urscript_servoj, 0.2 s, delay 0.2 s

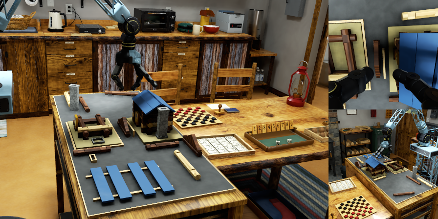R joints 5 25 8 110 -5 45 11, 665 14 1080, 0 0 -100, 100 -10 0, 33, tips 0 -29 175, 30 125 157, 0 27 178, -30 124 157. Torso joints 579. Camera 226 -1469 1564, 37 86 -36, 93 -37 7
servoj([0.0889, 0.4397, 0.1391, 1.9238, -0.0889, 0.7830, 0.1988])
rq_move(200)
set_thumb([0.000, -0.029, 0.175])
set_index([0.030, 0.125, 0.157])
set_middle([0.000, 0.027, 0.178])
set_ring([-0.030, 0.124, 0.157])
set_torso([0.579])

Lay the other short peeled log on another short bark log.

servoj([0.1067, 0.4956, 0.2094, 1.8155, -0.1413, 0.8427, -0.0391])
set_middle([0.000, 0.028, 0.178])
